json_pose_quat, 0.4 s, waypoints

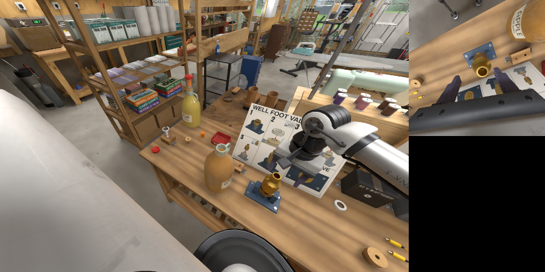R 579 -44 201, 0 -1 -100, 18 98 -1, 75. Base. Camera 238 45 611, 60 40 -70, 56 -83 0
{"arm": {"position": [0.579, -0.044, 0.201], "rotation": [0.002, -0.092, -0.996, 0.003], "gripper": 0.075}, "base": [0.000, 0.000, 0.000]}

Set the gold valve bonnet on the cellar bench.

{"arm": {"position": [0.583, -0.031, 0.148], "rotation": [0.000, -0.207, -0.978, 0.001]}}
